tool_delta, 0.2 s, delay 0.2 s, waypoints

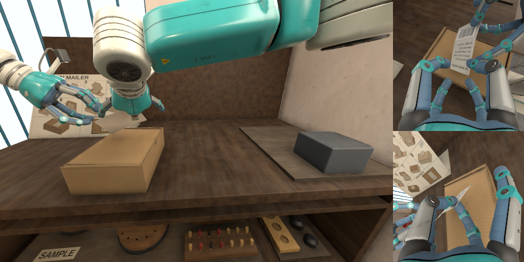R -170 85 378, -33 57 75, 24 82 -52, 0, tips 0 -12 121, 75 0 122, 0 -3 119, -76 0 121. L -280 87 367, 68 64 34, 72 -55 -42, 40, tips 0 27 123, 26 0 123, 0 -26 123, -26 0 123. Base. Head -5 21. Camera 248, 0 35 94, 100 0 0

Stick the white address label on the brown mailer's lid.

R501530508500500500500t500506497i501500500m500493495r500500500 L500499500500500500499t500500499i500500500m500500500r500500500 B500500500
